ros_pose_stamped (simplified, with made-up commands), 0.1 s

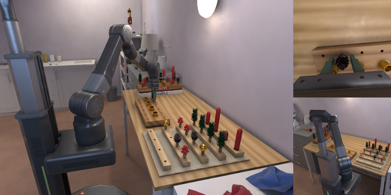R 492 406 83, 0 0 -100, 0 -100 0, 46. Base. Camera 163 -826 550, 20 92 -35, 97 -22 -1
pose: {position: {x: 0.4924, y: 0.4057, z: 0.0831}, orientation: {x: 1.000, y: 0.002, z: -0.001, w: 0.000}}
gripper: {position: 0.0455}
base: {forward: 0.0000, left: 0.0000, turn_left: 0.000}

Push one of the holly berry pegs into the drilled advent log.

pose: {position: {x: 0.4927, y: 0.4055, z: 0.0909}, orientation: {x: 1.000, y: 0.002, z: -0.001, w: 0.000}}
base: {forward: 0.0000, left: 0.0001, turn_left: 0.000}
